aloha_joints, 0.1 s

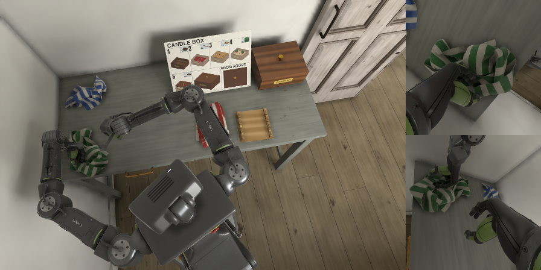R joints 99 11 -100 89 66 -61 61, 527 80 950, 0 -1 -100, 90 45 0, 40, tips 15 19 125, 24 74 126, 6 74 125, -10 40 66, -22 40 59. L joints 83 32 -91 53 87 -84 -24, 559 297 850, -44 44 -78, -55 56 62, 26, tips 15 -26 124, 24 -67 125, 6 -68 125, -10 -41 66, -21 -39 59. Torso joints 383. Base. Camera -72 -17 2052, 31 -20 -93, -58 -82 -2
[1.448, 0.552, -1.582, 0.931, 1.523, -1.472, -0.412, 0.28, 0.015, -0.026, 0.124, 0.024, -0.067, 0.125, 0.006, -0.068, 0.125, -0.010, -0.041, 0.066, -0.021, -0.039, 0.059, 1.726, 0.183, -1.748, 1.553, 1.159, -1.061, 1.070, 0.41, 0.015, 0.019, 0.125, 0.024, 0.074, 0.126, 0.006, 0.074, 0.125, -0.010, 0.040, 0.066, -0.022, 0.040, 0.059, 0.383, 0.000, 0.000, 0.000]

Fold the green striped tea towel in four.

[1.444, 0.581, -1.582, 0.980, 1.519, -1.474, -0.392, 0.28, 0.015, -0.026, 0.124, 0.024, -0.068, 0.125, 0.006, -0.068, 0.125, -0.010, -0.040, 0.066, -0.021, -0.039, 0.059, 1.726, 0.183, -1.748, 1.552, 1.160, -1.061, 1.069, 0.41, 0.015, 0.019, 0.125, 0.024, 0.074, 0.125, 0.006, 0.074, 0.125, -0.010, 0.040, 0.066, -0.021, 0.040, 0.059, 0.383, 0.000, 0.000, 0.000]
